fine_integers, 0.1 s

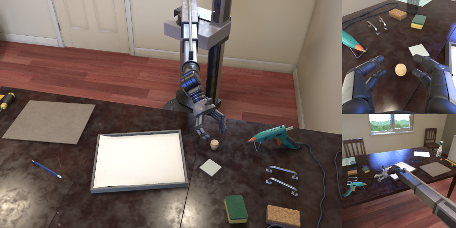R 784 678 80, 30 75 -59, 93 -37 0, 63, tips 18 -40 146, 18 39 147, -18 39 146, -18 -39 147. Camera 1646 1136 1025, -59 -47 -66, -62 78 -1
78412,67820,7985,-20090,-13551,-10148,6261,1814,-3960,14629,1842,3901,14661,-1842,3928,14629,-1842,-3915,14684

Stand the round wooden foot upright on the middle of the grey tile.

78423,67816,7876,-20137,-13557,-10176,6285,1814,-3976,14630,1842,3930,14664,-1842,3980,14626,-1842,-3947,14687
